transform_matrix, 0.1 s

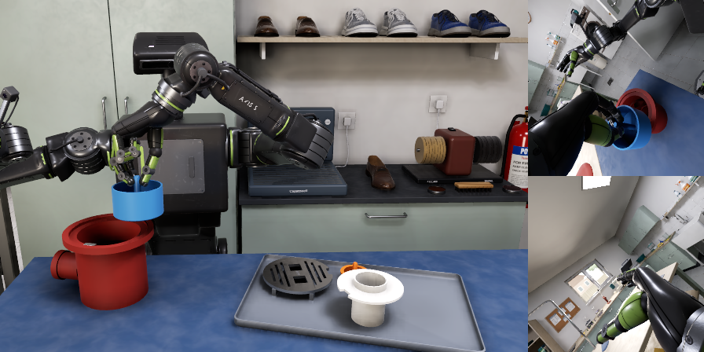R 474 -358 319, 97 21 13, 17 -95 28, 96, tips 15 -12 123, 21 106 124, 4 106 125, -13 107 122, -28 104 102. L 453 -29 228, 24 -7 -97, 29 96 1, 4, tips 15 -37 124, 24 -56 125, 6 -56 125, -10 -42 58, -22 -41 53. Camera 1288 106 488, -95 10 -30, 11 99 0
right matrix: -0.180 0.168 0.969 0.474 0.246 -0.946 0.210 -0.358 0.952 0.276 0.129 0.319; gripper: 0.096; thumb: 0.015 -0.012 0.123; index: 0.021 0.106 0.124; middle: 0.004 0.106 0.125; ring: -0.013 0.107 0.122; little: -0.028 0.104 0.102
left matrix: -0.927 0.289 0.239 0.453 0.281 0.957 -0.066 -0.029 -0.248 0.006 -0.969 0.228; gripper: 0.004; thumb: 0.015 -0.037 0.124; index: 0.024 -0.056 0.125; middle: 0.006 -0.056 0.125; ring: -0.010 -0.042 0.058; little: -0.022 -0.041 0.053

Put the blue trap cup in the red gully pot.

right matrix: -0.182 0.169 0.969 0.474 0.247 -0.946 0.211 -0.358 0.952 0.278 0.130 0.319
left matrix: -0.908 0.350 0.230 0.448 0.338 0.937 -0.089 -0.068 -0.247 -0.003 -0.969 0.225; gripper: 0.000; thumb: 0.015 -0.043 0.122; index: 0.023 -0.054 0.124; middle: 0.006 -0.053 0.123; little: -0.021 -0.041 0.053
